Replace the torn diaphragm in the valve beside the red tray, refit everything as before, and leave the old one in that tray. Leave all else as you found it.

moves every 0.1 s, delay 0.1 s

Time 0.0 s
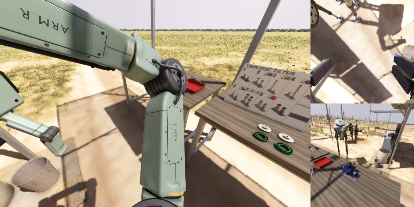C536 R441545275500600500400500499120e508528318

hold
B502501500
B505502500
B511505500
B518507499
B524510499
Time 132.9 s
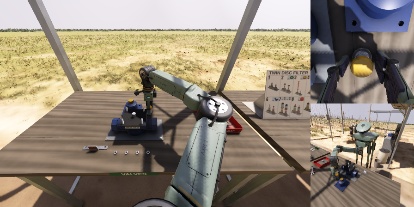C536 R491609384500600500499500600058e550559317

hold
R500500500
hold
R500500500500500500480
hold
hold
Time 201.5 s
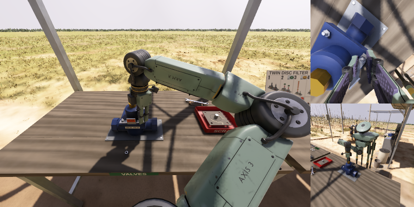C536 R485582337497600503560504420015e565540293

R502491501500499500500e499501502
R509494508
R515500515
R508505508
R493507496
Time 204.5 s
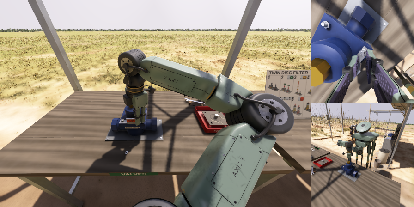C536 R481580335497600503561504421015e563543298

R520495516
R524501518
R518506514
R504508503
R490507492
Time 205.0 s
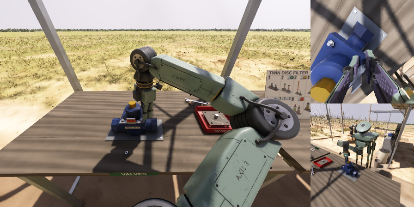C536 R489580341496600503560505420015e566546296

R478506483
R473504481
R480500487
R492495496
R508493508e502504500
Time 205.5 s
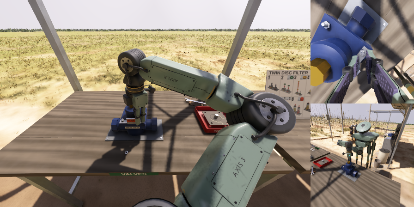C536 R482580335497600503561504421015e563543298

R520496516
R524502518
R518506514
R503508502
R490507492
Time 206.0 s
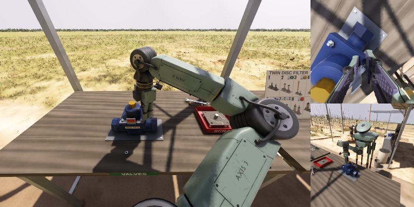C536 R489580341496600503560505420014e566547296

R478506484
R474504482
R479500486
R491497494
R505496503
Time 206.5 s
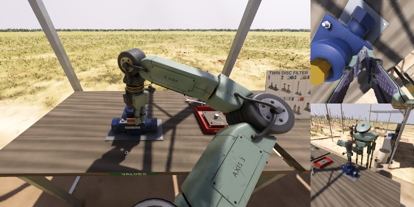C536 R481580335497600503561504421015e563543298

R514497508
R512499507
hold
hold
hold
R509501509
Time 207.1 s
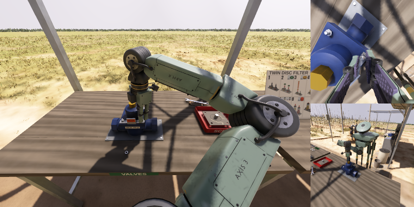C536 R485579337497600503561504421015e565544297

R516503515e505509500
R509507509
R493508496
R479505485
R474504481
